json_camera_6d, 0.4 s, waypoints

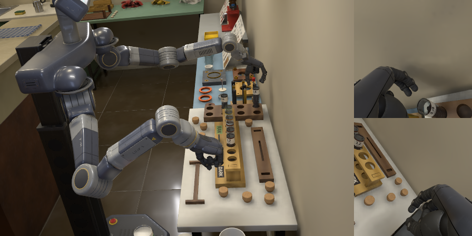R 100 151 1147, 12 86 50, 93 -27 24, 0, tips 17 47 121, 21 73 125, 5 33 83, -10 40 66, -21 39 59. L 368 -172 1757, 11 86 50, -96 23 -17, 48, tips 15 -15 125, 24 -79 125, 7 -78 126, -10 -40 66, -21 -39 59. Base. Camera 929, -11 -86 -50
{"right": {"position": [0.100, 0.151, 1.147], "rotation": [-0.340, -0.436, 0.833, 0.933, -0.265, 0.242], "gripper": 0.000, "thumb": [0.017, 0.047, 0.121], "index": [0.021, 0.073, 0.125], "middle": [0.005, 0.033, 0.083], "ring": [-0.010, 0.040, 0.066], "little": [-0.021, 0.039, 0.059]}, "left": {"position": [0.368, -0.172, 1.757], "rotation": [0.263, 0.455, -0.851, -0.958, 0.228, -0.174], "gripper": 0.048, "thumb": [0.015, -0.015, 0.125], "index": [0.024, -0.079, 0.125], "middle": [0.007, -0.078, 0.126], "ring": [-0.010, -0.040, 0.066], "little": [-0.021, -0.039, 0.059]}, "base": [0.000, 0.000, 0.000]}

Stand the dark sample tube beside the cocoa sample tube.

{"right": {"position": [0.100, 0.151, 1.147], "rotation": [-0.340, -0.437, 0.833, 0.933, -0.265, 0.242], "gripper": 0.000, "thumb": [0.015, 0.048, 0.121], "index": [0.021, 0.073, 0.125], "middle": [0.005, 0.033, 0.082], "ring": [-0.010, 0.041, 0.066], "little": [-0.021, 0.039, 0.059]}, "left": {"position": [0.375, -0.143, 1.774], "rotation": [0.263, 0.455, -0.851, -0.958, 0.228, -0.174], "gripper": 0.035, "thumb": [0.015, -0.023, 0.125], "index": [0.024, -0.072, 0.126], "middle": [0.007, -0.069, 0.126], "ring": [-0.010, -0.040, 0.066], "little": [-0.021, -0.039, 0.059]}, "base": [0.000, 0.000, 0.000]}
